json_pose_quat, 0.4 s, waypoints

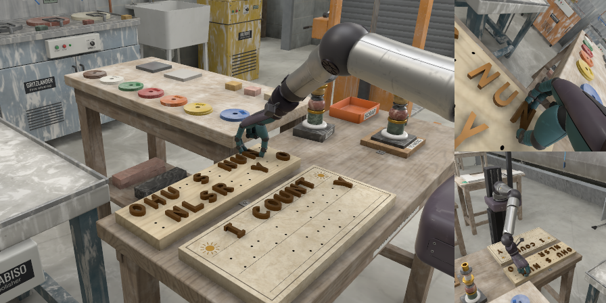R 763 -156 45, 0 0 -100, 95 31 0, 44, tips 15 15 124, 24 76 125, 7 72 126, -10 40 66, -21 39 59. Base. Camera -52 713 601, 66 -62 -43, -68 -73 1
{"arm": {"position": [0.763, -0.156, 0.045], "rotation": [0.001, 0.586, 0.810, 0.002], "gripper": 0.044, "thumb": [0.015, 0.015, 0.124], "index": [0.024, 0.076, 0.125], "middle": [0.007, 0.072, 0.126], "ring": [-0.010, 0.040, 0.066], "little": [-0.021, 0.039, 0.059]}, "base": [0.000, 0.000, 0.000]}

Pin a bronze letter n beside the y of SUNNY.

{"arm": {"position": [0.757, -0.157, 0.068], "rotation": [-0.001, 0.587, 0.810, 0.002], "gripper": 0.027, "thumb": [0.016, 0.028, 0.122], "index": [0.023, 0.069, 0.124], "middle": [0.006, 0.065, 0.123], "ring": [-0.010, 0.040, 0.061], "little": [-0.020, 0.039, 0.056]}}
